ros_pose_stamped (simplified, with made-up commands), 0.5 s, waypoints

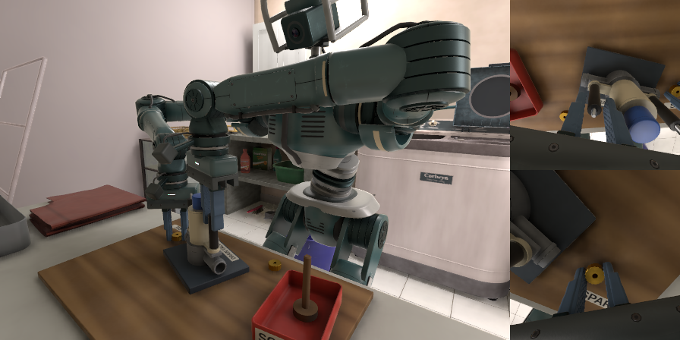R 410 -119 828, 0 0 -100, 74 -67 0, 24. L 433 58 925, -1 0 -100, -21 -98 0, 25. Base. Camera 714 437 1125, -70 -68 -23, -70 72 0
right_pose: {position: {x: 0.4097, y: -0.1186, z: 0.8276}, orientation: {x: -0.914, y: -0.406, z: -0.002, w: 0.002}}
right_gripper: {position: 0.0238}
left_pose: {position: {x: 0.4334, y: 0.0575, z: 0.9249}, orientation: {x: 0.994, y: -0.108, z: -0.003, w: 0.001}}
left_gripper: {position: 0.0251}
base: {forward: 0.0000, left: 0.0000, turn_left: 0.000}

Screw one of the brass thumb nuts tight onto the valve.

right_pose: {position: {x: 0.4097, y: -0.1186, z: 0.8316}, orientation: {x: -0.914, y: -0.406, z: -0.002, w: 0.002}}
right_gripper: {position: 0.0000}
left_pose: {position: {x: 0.4339, y: 0.0580, z: 0.9520}, orientation: {x: 0.994, y: -0.108, z: -0.003, w: 0.002}}
base: {forward: 0.0001, left: 0.0000, turn_left: 0.000}
